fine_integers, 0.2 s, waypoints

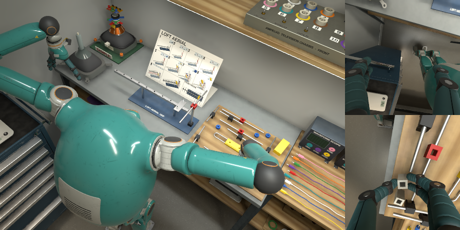R 260 -490 41, 0 0 -100, 99 11 0, 16, tips 0 -17 145, 12 16 146, -12 17 146. L 215 377 333, 0 0 -100, 0 -100 0, 126, tips 0 75 145, 12 -74 147, -12 -74 147. Base. Camera -404 -403 1186, 58 23 -78, 43 -90 6
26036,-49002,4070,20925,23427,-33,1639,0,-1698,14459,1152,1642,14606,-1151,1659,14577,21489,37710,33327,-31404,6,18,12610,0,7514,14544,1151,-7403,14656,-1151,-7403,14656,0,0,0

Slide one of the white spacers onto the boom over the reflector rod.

26038,-49004,4121,20925,23427,-33,23,0,-670,14010,1151,745,14330,-1152,849,14310,21486,37737,33307,-31404,6,17,12610,0,7514,14544,1152,-7403,14656,-1151,-7403,14656,-8,-6,0
